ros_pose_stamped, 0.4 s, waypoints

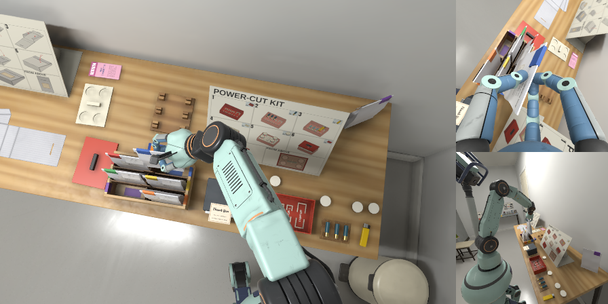R 478 304 338, 14 66 -74, 98 -18 2, 5, tips 0 -16 147, 7 5 145, -5 5 146. Base. Camera 272 140 1222, 21 -1 -98, -6 -100 0
pose: {position: {x: 0.4785, y: 0.3042, z: 0.3382}, orientation: {x: -0.713, y: -0.599, z: -0.286, w: 0.225}}
gripper: {position: 0.0047}
thumb: {thumb_x: 0.0000, thumb_y: -0.0158, thumb_z: 0.1466}
index: {index_x: 0.0069, index_y: 0.0046, index_z: 0.1447}
middle: {middle_x: -0.0046, middle_y: 0.0054, middle_z: 0.1456}
base: {forward: 0.0000, left: 0.0000, turn_left: 0.000}

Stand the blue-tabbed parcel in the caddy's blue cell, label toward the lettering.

pose: {position: {x: 0.4790, y: 0.3026, z: 0.3000}, orientation: {x: -0.713, y: -0.598, z: -0.288, w: 0.226}}
gripper: {position: 0.0000}
thumb: {thumb_x: 0.0000, thumb_y: -0.0036, thumb_z: 0.1410}
index: {index_x: -0.0041, index_y: -0.0022, index_z: 0.1378}
middle: {middle_x: 0.0076, middle_y: -0.0044, middle_z: 0.1369}
base: {forward: 0.0001, left: 0.0001, turn_left: 0.000}
